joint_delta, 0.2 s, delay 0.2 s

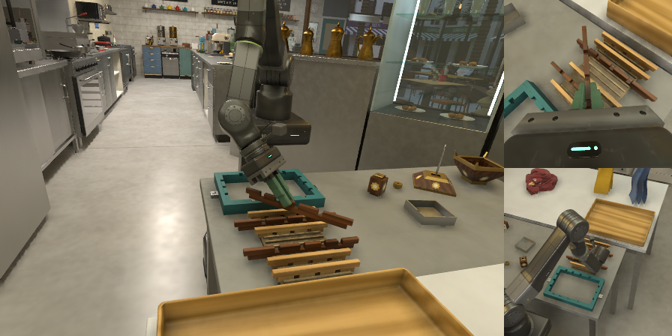R joints 30 62 92 -107 -43 40, 628 -140 64, 45 49 -75, 73 -68 0, 9. Torso joints 481. Base. Camera 1187 -381 396, -89 24 -39, 24 97 6

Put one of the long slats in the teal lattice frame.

R450466622812583367491 B500500500
